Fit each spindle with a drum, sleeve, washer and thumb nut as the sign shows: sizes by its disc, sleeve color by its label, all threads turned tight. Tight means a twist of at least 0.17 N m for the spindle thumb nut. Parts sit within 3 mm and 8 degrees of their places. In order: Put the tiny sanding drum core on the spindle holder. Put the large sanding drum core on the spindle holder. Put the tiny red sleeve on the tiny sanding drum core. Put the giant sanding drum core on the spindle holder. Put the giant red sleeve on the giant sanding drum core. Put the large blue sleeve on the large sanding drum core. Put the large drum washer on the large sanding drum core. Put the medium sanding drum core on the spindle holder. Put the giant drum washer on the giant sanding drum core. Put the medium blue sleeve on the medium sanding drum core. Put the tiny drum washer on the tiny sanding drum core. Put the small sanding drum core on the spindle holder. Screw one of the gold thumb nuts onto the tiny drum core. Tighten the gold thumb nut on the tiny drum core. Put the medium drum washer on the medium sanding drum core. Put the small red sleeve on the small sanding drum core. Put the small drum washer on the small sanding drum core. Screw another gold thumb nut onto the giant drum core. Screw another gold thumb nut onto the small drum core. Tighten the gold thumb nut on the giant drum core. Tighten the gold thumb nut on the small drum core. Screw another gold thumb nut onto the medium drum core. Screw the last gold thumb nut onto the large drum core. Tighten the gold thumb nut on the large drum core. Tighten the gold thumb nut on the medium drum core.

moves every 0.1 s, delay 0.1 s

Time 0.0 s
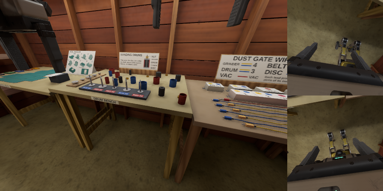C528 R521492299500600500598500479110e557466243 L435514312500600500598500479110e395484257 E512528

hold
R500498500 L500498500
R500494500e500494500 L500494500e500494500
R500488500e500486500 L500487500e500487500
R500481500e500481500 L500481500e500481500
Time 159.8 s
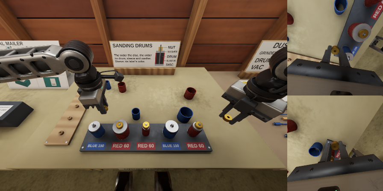C547 R573577293501600500562499421024e629529246 L461579305500600500514500401024e392527286 E500547

R445496496500464501500 L487488470500471500500
R445496496499464500500 L489491476500477500500
R445496497499464500500 L493496483499484500500
R447496497500465501500 L495500490499490500500
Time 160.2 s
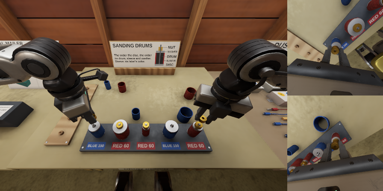C547 R549575291501600500593499464024e620530271 L455575293500600501551500414024e385525278 E500547

R454497497500469501500e462485541 L498501495e498502497
R462499497500475501500e467484531 L500502498e498498498
R474501498500483500500 L500502500500500500500
R484503499500490501500
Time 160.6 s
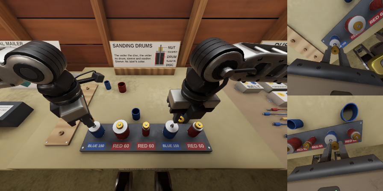C547 R530574290501600500600499506024e603527290 L454576291500600500556500417024e384525276 E500547

R493503500500496501500 L500500500
R498503500
R500502500500500500500
hold
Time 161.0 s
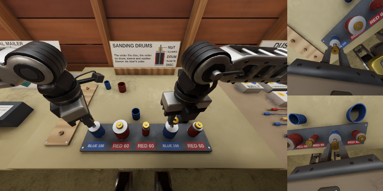C547 R527576290500600500599500512024e599527293 L454576291500600500556500417024e384525276 E500547

hold
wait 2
R500506500 L500506500
R500511500 L499511500
R500512499 L499511500
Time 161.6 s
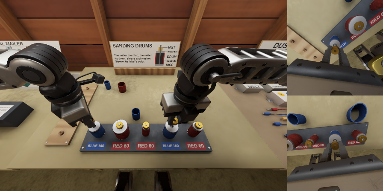C547 R527578290500600500599500512024e599529293 L454578291500600500556500417024e384526276 E500547

R499509500 L500509500
R500508500 L500508500
R500508500 L500508500
R500508500 L500508500
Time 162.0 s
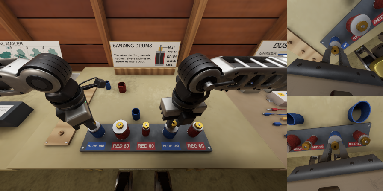C547 R527582290500600500599500512024e599531293 L454581291500600500556500417024e383527276 E500547

R500507500500503500500 L500507500500503500500
R500504500500522500500 L500505500500522500500
R500501500500543500500 L500502500500543500500
R500501500500553500500 L500501500500554500500
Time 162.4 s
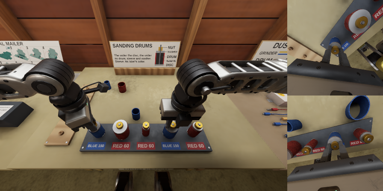C547 R527584290500600500600500490024e599532293 L454584291500600500537500407024e383529276 E500547

R499501500500554500500e499499501 L499501500500556500500e499498501
R499501500500554500500 L499501500500557500500
R499501500500555500500 L499501500500557500500
R500501500500555500500 L499501500500556500500
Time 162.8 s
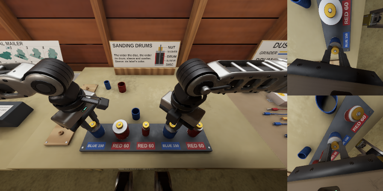C547 R527584290500600500563500422024e599532293 L454583291500600500456500410024e383528276 E500547

R500501500500555500500 L499501500500556500500
R500501500500555500500e500499500 L499501500500556500500e499498501
R500501501500554500500 L499501500500556500500
R500501501500554500500 L499501500500556500500
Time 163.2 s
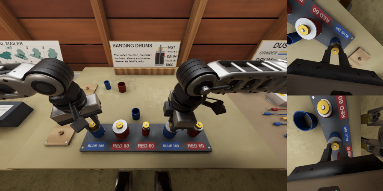C547 R527584290500600500487500401024e599533293 L454583291500600500404500471024e383529276 E500547

R500501501500555500500 L499501500500556500500
R500501501500555500500 L499501501500556500500
R500501501500555500500 L499501501500556500500e500499501
R500501501500555500500 L499501501500556501500
